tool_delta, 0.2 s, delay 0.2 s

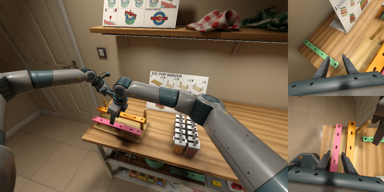R -173 501 434, -32 94 12, 35 0 94, 46. L -202 498 644, 43 85 32, 47 9 -88, 52. Base. Head 14 37. Camera 1489, 0 60 80, 100 0 0

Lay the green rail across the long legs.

R513500467500500500500 L527400578536505438500 B500500500 E500501
